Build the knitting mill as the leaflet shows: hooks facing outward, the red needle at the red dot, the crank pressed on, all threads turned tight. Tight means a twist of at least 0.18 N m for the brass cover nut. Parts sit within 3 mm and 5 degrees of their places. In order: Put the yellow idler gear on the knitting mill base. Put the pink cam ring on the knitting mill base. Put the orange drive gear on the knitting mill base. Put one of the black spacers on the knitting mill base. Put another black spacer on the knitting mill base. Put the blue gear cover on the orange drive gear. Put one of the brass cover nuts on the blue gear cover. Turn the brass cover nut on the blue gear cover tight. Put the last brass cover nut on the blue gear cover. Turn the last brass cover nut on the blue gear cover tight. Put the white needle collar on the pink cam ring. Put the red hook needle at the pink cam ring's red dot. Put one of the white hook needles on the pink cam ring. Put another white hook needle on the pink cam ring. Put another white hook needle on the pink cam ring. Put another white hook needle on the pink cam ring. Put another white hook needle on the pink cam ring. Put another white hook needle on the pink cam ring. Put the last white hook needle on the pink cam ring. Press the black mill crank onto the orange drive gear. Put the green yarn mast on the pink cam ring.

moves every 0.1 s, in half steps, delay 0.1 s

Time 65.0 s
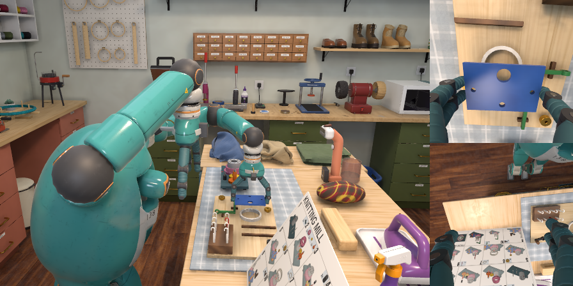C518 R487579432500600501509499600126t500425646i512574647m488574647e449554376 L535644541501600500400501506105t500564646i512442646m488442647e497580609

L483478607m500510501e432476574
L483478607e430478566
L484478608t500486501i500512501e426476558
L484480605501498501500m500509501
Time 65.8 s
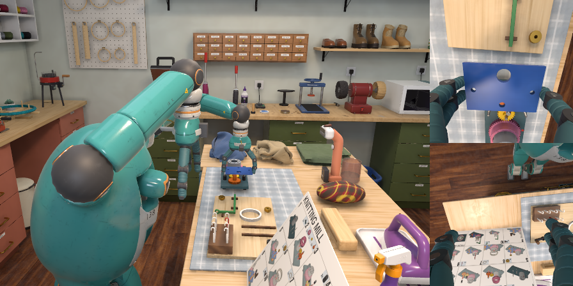C518 R487579432500600501509499600126t500425646i512574647m488574647e449554376 L527634589500600500400500504105t500564645i512442646m488442647e464570633

L488512586500498500500t500490502i500509501
L493526558
L497530524t500489502
L500524503
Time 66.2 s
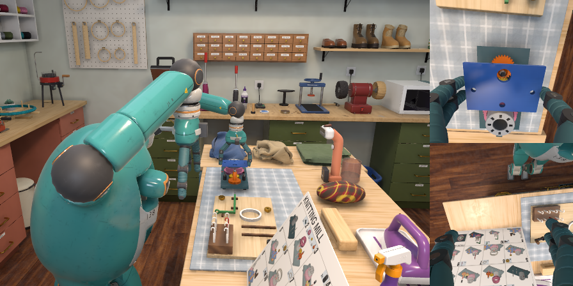C518 R487579432500600501509499600126t500425646i512574647m488574647e449554376 L525637606500600500400500503106t500564645i512442646m488442647e457570636

L500512497
Lt500487502i500510501m500508501
hold
L500500500
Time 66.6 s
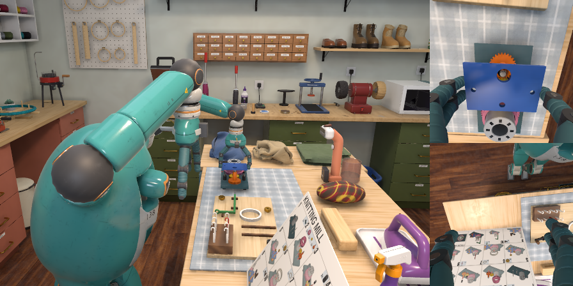C518 R487579432500600501509499600126t500425646i512574647m488574647e449554376 L525639605500600500400500504105t500564646i512442646m488442647e457570636

L500502500
L501506501503500500500
L501510501
L501512499503500500500
L501510499
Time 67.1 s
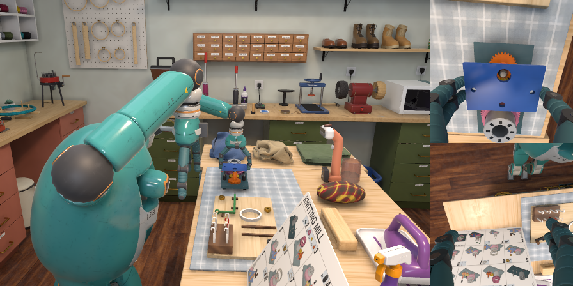C518 R487579432500600501509499600126t500425646i512574647m488574647e449554376 L525641606500600502400500503105t500564646i512442646m488442647e458571636

L500510500
L500512500
L500512500
L500510500
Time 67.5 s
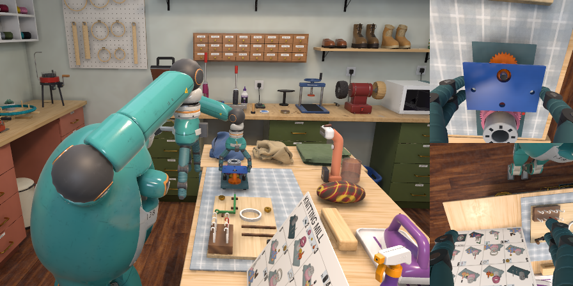C518 R487579432500600501509499600126t500425646i512574647m488574647e449554376 L525644606500600502400500504105t500564646i512442646m488442647e459571636

L500510500
L500512500
L500510500
L500510500
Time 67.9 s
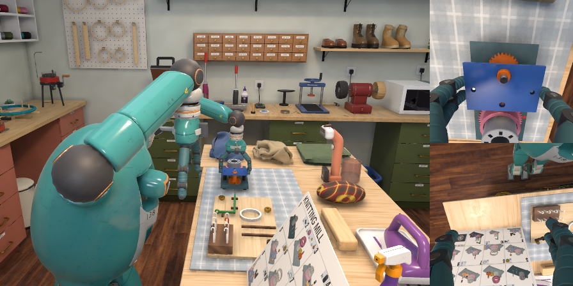C518 R487579432500600501509499600126t500425646i512574647m488574647e449554376 L525646606500600503400500504105t500564646i512442646m488442647e459572636

L500510500
L500512500
L500512500
L500510500
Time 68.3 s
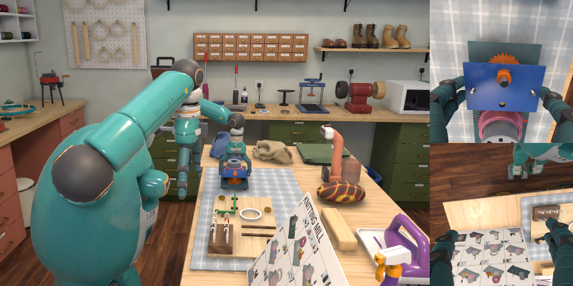C518 R487579432500600501509499600126t500425646i512574647m488574647e449554376 L525649606500600503400500504105t500564646i512442646m488442647e460573636

L500506500
hold
hold
L500500500t500489502i500509502m500506501
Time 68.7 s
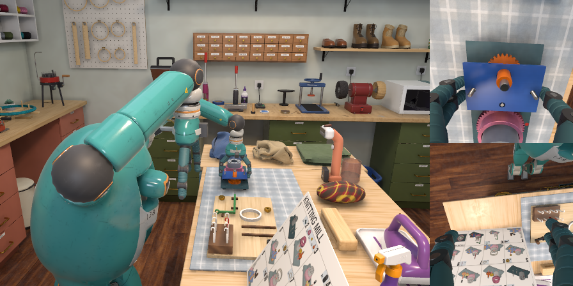C518 R487579432500600501509499600126t500425646i512574647m488574647e449554376 L525650606500600502400500504105t500564646i512442646m488442647e460573636

Lt500496501i500504501m500502501
Lt500501500i500499500m500499500
Lt500502500i500498500m500498500
Lt500503500i500497500m500497500
Lt500504500i500496500m500496500
Li500494500m500495500
Lt500501500m500496500
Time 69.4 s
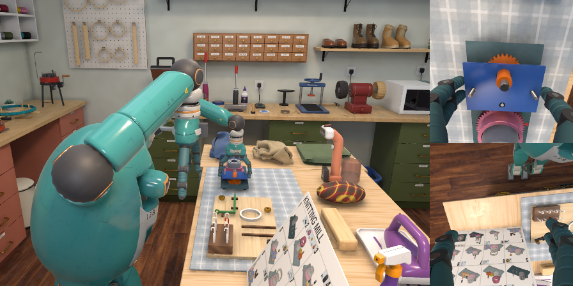C518 R487579432500600501509499600126t500425646i512574647m488574647e449554376 L525650606500600503400500504114t500568645i512437647m488437647e460573636

Lt500499500i500497500
hold
Lt500499500
L500490500
L500474500
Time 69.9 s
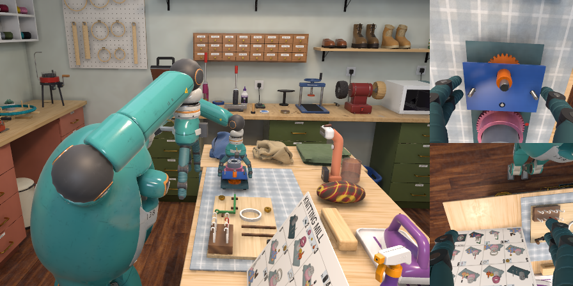C518 R487579432500600501509499600126t500425646i512574647m488574647e449554376 L525650606500600503400500504117t500568645i512433647m488434647e460573636

L500448500
L500426497500496500500t500497500i500503500m500502500
L511432474500468500500t500489500i500511500m500510500
L524454443499430501500t500488500i500512500m500511500e545498484
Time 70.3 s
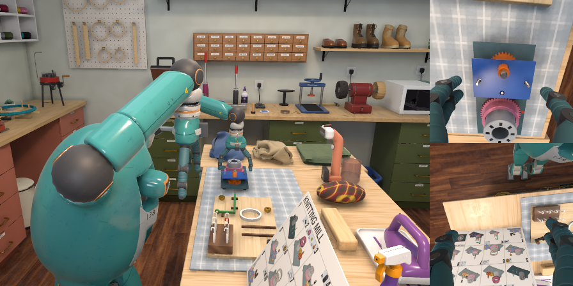C518 R487579432500600501509499600126t500425646i512574647m488574647e449554376 L526637605501600502400501499115t500566645i512435647m488435647e459570635

L533486422499408501500t500490500i500512500m500511500e567508473
L536506414499400501500t500494500i500512500m500511500e573514467
L536520414499396501500t500496500i500512500m500511500e570514464
L537522416500394500500t500495500i500512500m500511500
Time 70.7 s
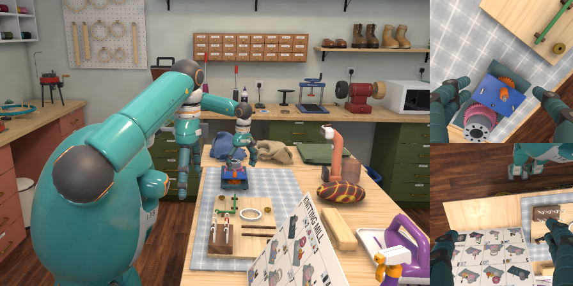C518 R487579432500600501509499600126t500425646i512574647m488574647e449554376 L533635587498600501424499435089t500555646i512450647m488449647e474572628

L536526414500394500500t500494500i500512500m500511500
L537528413500394497500t500492500i500512500m500511500
L537528413500396497500t500491500i500512500m500512500
L536528414500396500500t500491500i500512500m500512500
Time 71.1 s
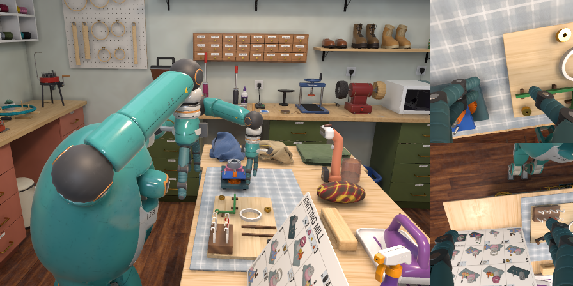C518 R487579432500600501509499600126t500425646i512574647m488574647e449554376 L541641568499600500493500400068t500548646i512463647m488461647e489577618

L536528414500394500500t500491500i500510500m500512500
L536528414500394497500t500489500i500505500m500506500e553512434
L534526418500402497500t500488500i500504500m500506500e546510435
L531524427500410500500t500488500e540512437
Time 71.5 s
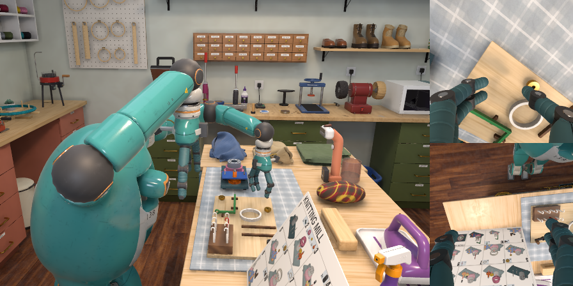C518 R487579432500600501509499600126t500425646i512574647m488574647e449554376 L549647549500600500566500425046t500536646i512474647m488473647e501580603

L523518445500432500500t500492498i500508498m500509498
L515512465500456500500t500498500i500501500m500501500
L508504485499476499500t500498500
L502502496
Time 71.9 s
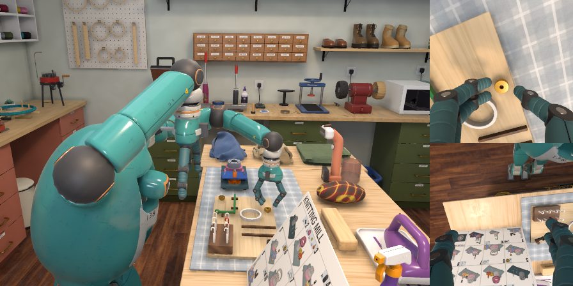C518 R487579432500600501509499600126t500425646i512574647m488574647e449554376 L554651539500600500592500461032t500527645i512478646m488478646e506582595

hold
Lm500499500
hold
L497508500
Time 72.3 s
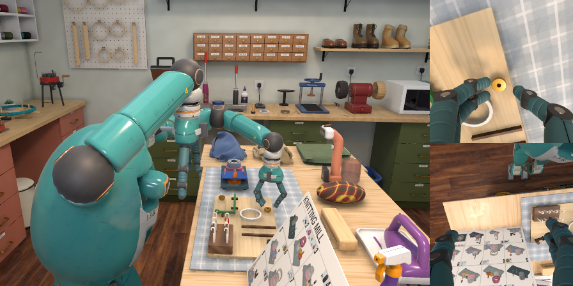C518 R487579432500600501509499600126t500425646i512574647m488574647e449554376 L554651538500600500593500462033t500526645i512476647m488475647e506582595

L496518498
L496524498
L499526499
L500518500
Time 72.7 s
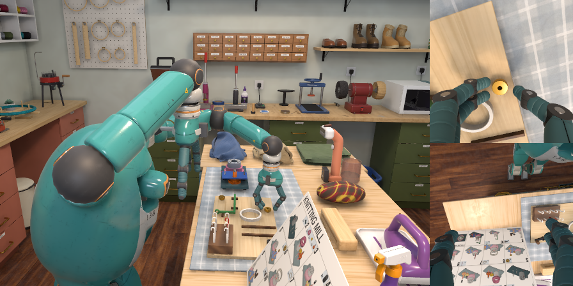C518 R487579432500600501509499600126t500425646i512574647m488574647e449554376 L553656538500600500593500462033t500526645i512476647m488475647e506585595

hold
hold
Lt500495500i500505500m500506500
hold
Li500505500
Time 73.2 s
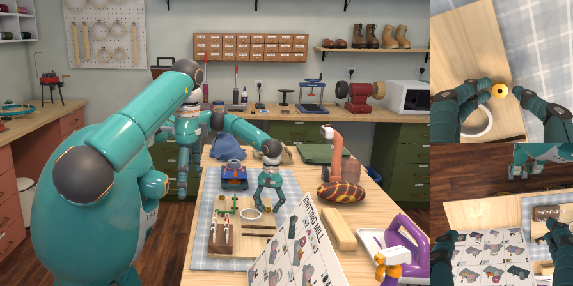C518 R487579432500600501509499600126t500425646i512574647m488574647e449554376 L553656538500600500593500462027t500523645i512479647m488479647e506585595

Lt500495500i500505500m500506500
Lt500495500i500504500
Lt500498499i500502499m500503499
Lt500493497i500506498m500506497
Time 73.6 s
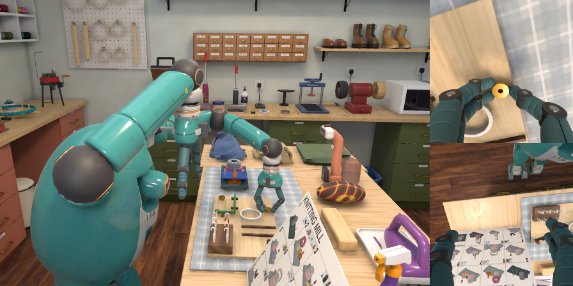C518 R487579432500600501509499600126t500425646i512574647m488574647e449554376 L553656538500600500593500462020t500519646i512482647m488483647e506585595

Lt500488495i500510496m500510496
Lt500486494i500511496m500511496
hold
Lt500487495
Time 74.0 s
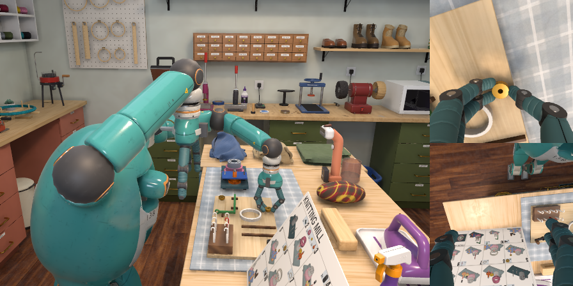C518 R487579432500600501509499600126t500425646i512574647m488574647e449554376 L553656538500600500593500462016t500517644i512484646m488484646e506585595

hold
hold
L500486500
L498474507
L489468536503496500500
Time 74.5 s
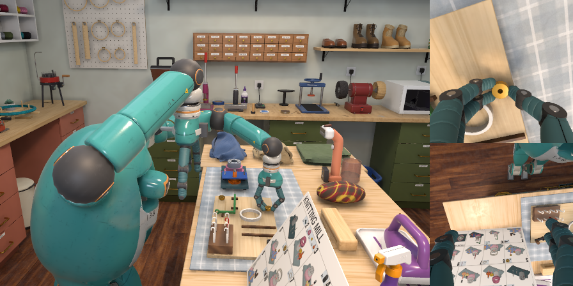C518 R487579432500600501509499600126t500425646i512574647m488574647e449554376 L553653539500600500593500462016t500517644i512484646m488484646e505583596

L481472568501494501500
L478474592501492501500
L474478603501490501500
L473476605501490501500
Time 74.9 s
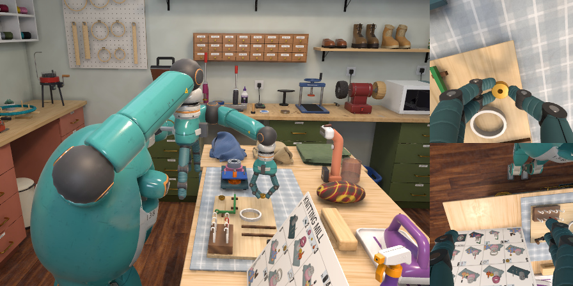C518 R487579432500600501509499600126t500425646i512574647m488574647e449554376 L548648557500600501595501468016t500517644i512484646m488484646e497579610

L473476605501492501500
L474478603500492503500
L474478603500490503500
L474476603501490501500e438476545
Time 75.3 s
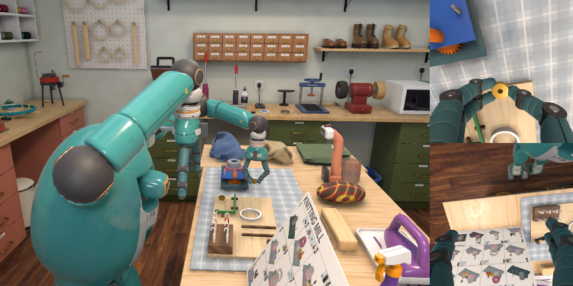C518 R487579432500600501509499600126t500425646i512574647m488574647e449554376 L542642581498600501597502475016t500517644i512484646m488484646e483576623

L474478603503490503500e440476538
L475480595501492501500
L478490587501492501500
L487504555
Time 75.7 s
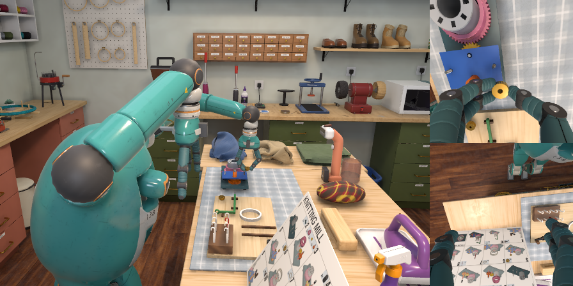C518 R487579432500600501509499600126t500425646i512574647m488574647e449554376 L537638602497600502598503481016t500517644i512484646m488484646e470572631

L494516524501498501500
L500514506
hold
hold
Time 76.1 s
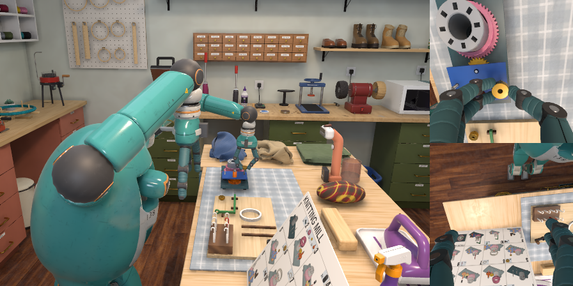C518 R487579432500600501509499600126t500425646i512574647m488574647e449554376 L536641605497600502598504482016t500517644i512484646m488484646e469572631

hold
L499502499
L499506499501500499500
L499510499
L500512500
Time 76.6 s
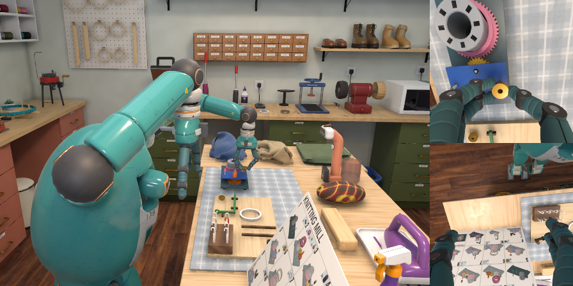C518 R487579432500600501509499600126t500425646i512574647m488574647e449554376 L536642605497600503598503482016t500517644i512484646m488484646e469572631

L500512500499500499500
L500510500
L500508500
L500508500
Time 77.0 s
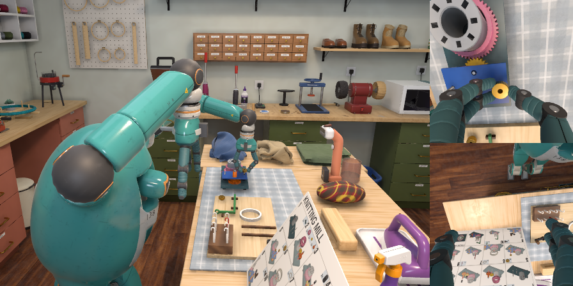C518 R487579432500600501509499600126t500425646i512574647m488574647e449554376 L536644605498600502598503482016t500517644i512484646m488484646e469573632

L500508500
L500508500
L500506500
hold
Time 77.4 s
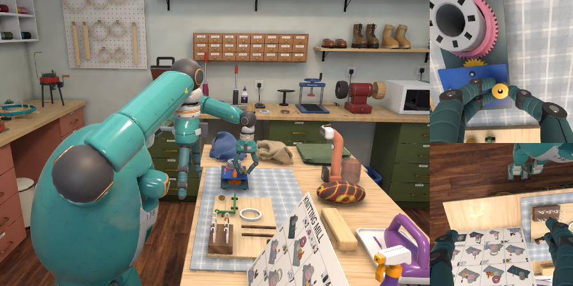C518 R487579432500600501509499600126t500425646i512574647m488574647e449554376 L536646605498600502598503482016t500517644i512484646m488484646e469573632

hold
L500498500497546497500t500485494i500513495m500513495
L500496500496592496500t500477489i500520492m500519492
L500498500497606497500t500476488i500520491
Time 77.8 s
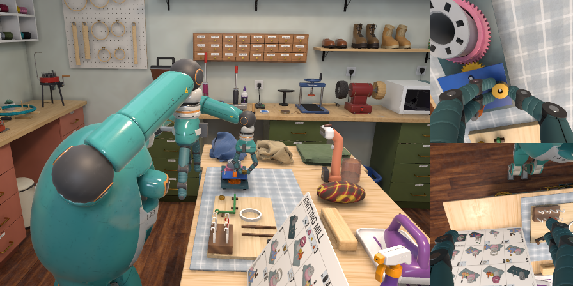C518 R487579432500600501509499600126t500425646i512574647m488574647e449554376 L536646605500600501587501450016t500517644i512484646m488484646e468574632

L500498500499606499500m500520492
L500498500499608499500t500477489m500519492e497492500
L500498500500608500500t500478490i500519492m500518493
L499498499501608499500
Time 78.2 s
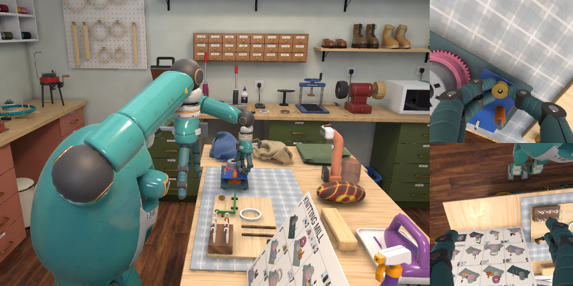C518 R487579432500600501509499600126t500425646i512574647m488574647e449554376 L535646605500600501524501403015t500517644i512484646m488485646e467573632

L499498499500610497500
L500498500500608500500t500479490i500518492m500517493
L500498500500608500500t500480491i500517493m500516493
L500498500500608500500t500481491m500516494
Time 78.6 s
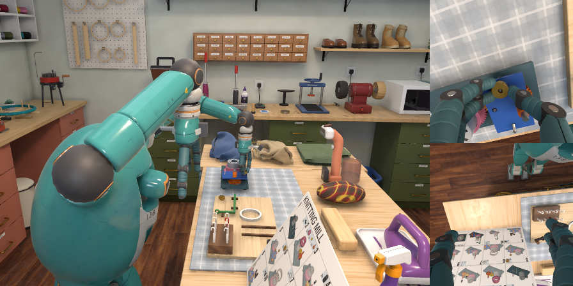C518 R487579432500600501509499600126t500425646i512574647m488574647e449554376 L535646605500600501445501417015t500517644i512484646m488485646e467574633

L499498499500608500500i500516494m500515494
L499498499500610500500
L499498499500602500500t500486494i500512495m500512495e501496499
L499498499500564500500t500495499i500504499m500504499
